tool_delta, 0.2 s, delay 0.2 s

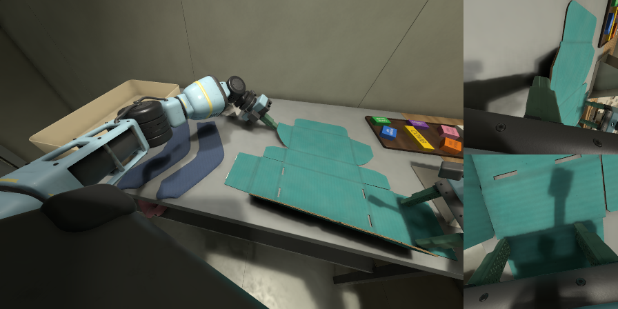R 428 366 132, -20 98 8, 35 0 94, 88. L 166 368 499, 78 60 -19, 52 -78 -34, 0. Base. Head 30 47. Camera 1188, 0 73 68, 100 0 0

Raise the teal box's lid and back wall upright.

R495500520500500500500 L504526513494500501501 B500500500
